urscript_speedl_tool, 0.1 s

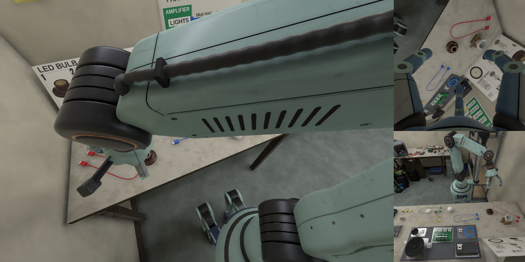R -165 326 165, -35 90 27, -50 -42 76, 107, tips 0 -64 147, 52 30 147, -52 30 147. Base. Head -23 56. Camera 587, 0 83 56, 100 0 0

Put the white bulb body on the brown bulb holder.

speedl(in_tool([0.023, 0.101, 0.127, 0.38, -0.21, -0.91]), a=5)
rq_move(96)
set_thumb([0.000, 0.029, 0.001])
set_index([-0.030, -0.016, 0.001])
set_middle([0.031, -0.016, 0.001])
set_base([0.000, 0.000, 0.00])
set_head([0.00, 0.00])
